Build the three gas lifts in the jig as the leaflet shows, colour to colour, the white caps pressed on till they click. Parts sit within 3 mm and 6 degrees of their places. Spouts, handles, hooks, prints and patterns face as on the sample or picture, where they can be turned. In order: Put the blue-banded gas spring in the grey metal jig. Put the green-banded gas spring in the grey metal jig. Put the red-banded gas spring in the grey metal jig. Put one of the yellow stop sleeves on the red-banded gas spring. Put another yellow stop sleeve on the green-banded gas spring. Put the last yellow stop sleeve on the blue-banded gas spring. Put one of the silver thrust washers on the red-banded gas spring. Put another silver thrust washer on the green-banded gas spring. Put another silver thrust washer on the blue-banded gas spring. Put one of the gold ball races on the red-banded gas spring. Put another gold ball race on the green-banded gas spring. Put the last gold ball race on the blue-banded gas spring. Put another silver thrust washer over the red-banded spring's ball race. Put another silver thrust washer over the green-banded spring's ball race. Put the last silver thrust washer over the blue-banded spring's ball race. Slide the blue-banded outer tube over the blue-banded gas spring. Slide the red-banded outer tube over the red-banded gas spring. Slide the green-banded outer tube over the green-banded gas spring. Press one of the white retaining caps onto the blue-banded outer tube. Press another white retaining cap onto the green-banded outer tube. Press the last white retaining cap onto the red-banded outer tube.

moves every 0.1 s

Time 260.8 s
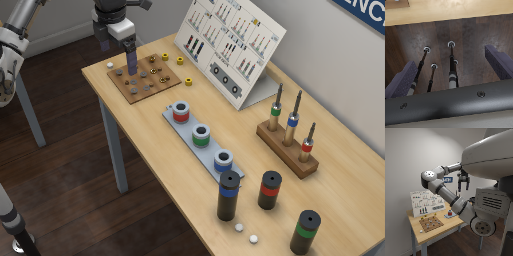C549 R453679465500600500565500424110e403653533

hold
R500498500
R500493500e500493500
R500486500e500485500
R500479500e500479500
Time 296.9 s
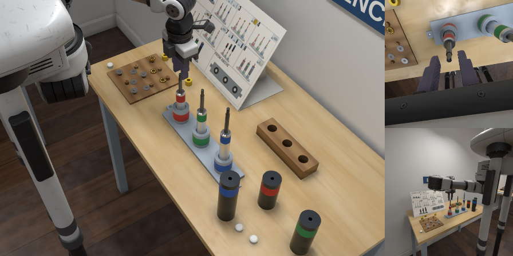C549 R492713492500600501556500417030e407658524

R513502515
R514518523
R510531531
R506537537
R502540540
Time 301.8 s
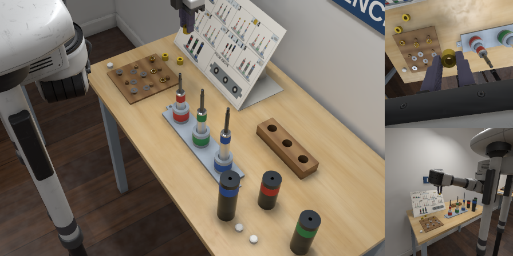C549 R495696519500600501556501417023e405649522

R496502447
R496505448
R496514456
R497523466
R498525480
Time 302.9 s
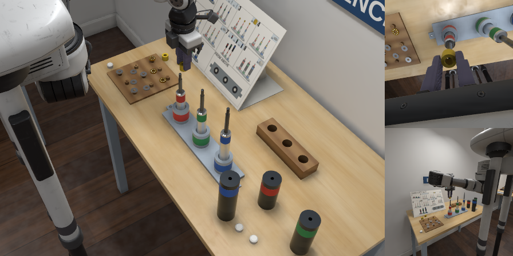C549 R493707493500600501556500417023e408651523

R497502499
R496503498
R496503497
R496503497
R496503498
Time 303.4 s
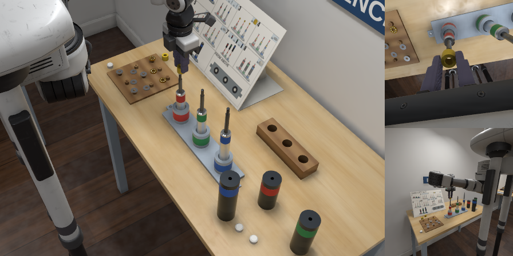C549 R491708492500600501556500417023e407652523

R497504498
R498505499
R500505500
R500505500
R500505500
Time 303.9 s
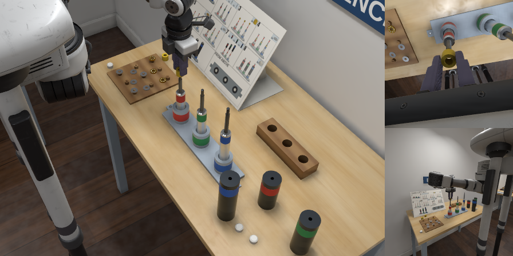C549 R491711491500600501556500417023e406653523

R500506500
R500506500
R500506500
R500505500
R500505500
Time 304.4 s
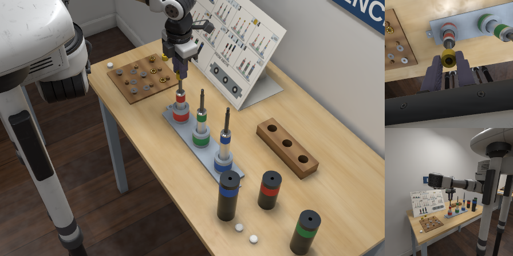C549 R491714491500600501556500417023e406654523

R500506500
R500506500
R500504500
R500502500
hold
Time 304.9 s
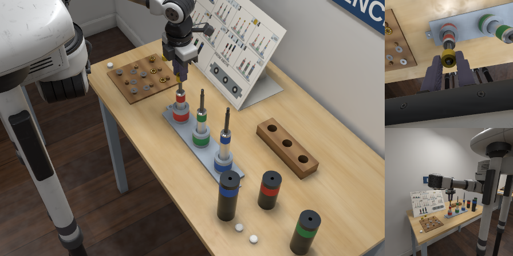C549 R491716491500600501556500417023e406655523

hold
hold
R500507500
R500515500
R500521500
R500522500
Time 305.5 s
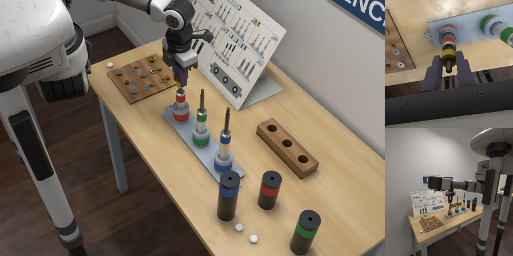C549 R491723492500600501556500417023e406658524

R500519499
R500515499
R500508500
R500503500
hold
hold
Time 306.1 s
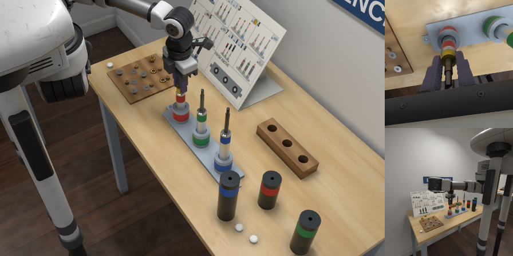C549 R491728491500600501556500417023e407661524

R500501500500500500511
hold
hold
hold
R500500500
hold
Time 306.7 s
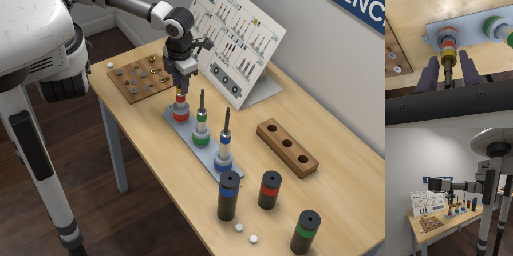C549 R491728491500600501556500417034e407661524

hold
hold
R500489500
R500477500
R500466500
R500459501
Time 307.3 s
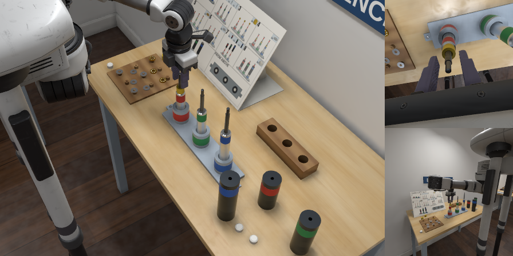C549 R491720491501600501556500417034e406656523

R500456505
R500458511499500501504
R500466524499498501500
R500476537500497500500
R499488548500496500500
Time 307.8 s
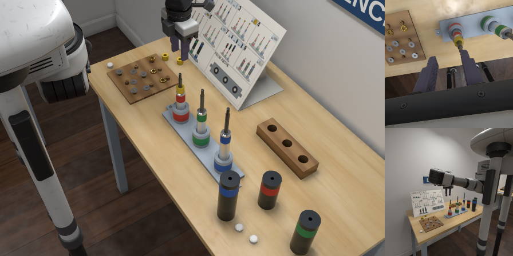C549 R491701498500600500557500418037e403648521

R499496553500495500500
R499500555500494500500
R499500555501494500500
R499500555501494500500
R499501555501494500500
